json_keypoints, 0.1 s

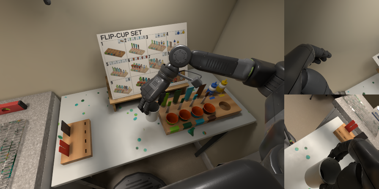R 343 -153 173, 1 0 -100, -28 96 0, 49, tips 15 15 124, 24 79 125, 7 78 125, -10 42 56, -22 42 51. L 582 91 513, 0 0 -100, -100 0 0, 96, tips 15 12 123, 21 -106 124, 4 -106 125, -13 -107 122, -28 -104 102. Base. Head -17 50. Camera 71 -24 617, 61 -19 -77, -29 -96 0
{"right": {"points": [342.2, -153.1, 293.1, 352.7, -186.2, 173.2, 333.1, -120.3, 173.0], "thumb": [15.2, 14.5, 124.2], "index": [23.7, 78.6, 125.3], "middle": [6.6, 78.0, 125.2], "ring": [-9.9, 42.1, 56.4], "little": [-21.6, 41.6, 51.3]}, "left": {"points": [582.5, 91.3, 632.9, 524.3, 91.3, 512.9, 640.3, 91.4, 512.8], "thumb": [15.1, 12.0, 123.1], "index": [21.1, -105.7, 124.2], "middle": [4.0, -106.2, 125.3], "ring": [-12.5, -106.9, 121.5], "little": [-28.1, -104.4, 102.2]}, "base": [0.0, 0.0, 0.000], "head": [-0.298, 0.872]}

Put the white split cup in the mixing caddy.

{"right": {"points": [316.0, -207.1, 293.0, 323.6, -233.4, 173.1, 308.2, -181.7, 172.9], "thumb": [16.0, 35.3, 120.4], "index": [22.7, 68.1, 123.4], "middle": [6.4, 66.5, 122.5], "ring": [-10.4, 41.6, 56.9], "little": [-21.0, 40.7, 52.0]}, "left": {"points": [582.4, 91.7, 633.1, 524.3, 91.6, 513.1, 640.3, 91.6, 513.0]}, "base": [0.1, 0.1, 0.000], "head": [-0.297, 0.870]}
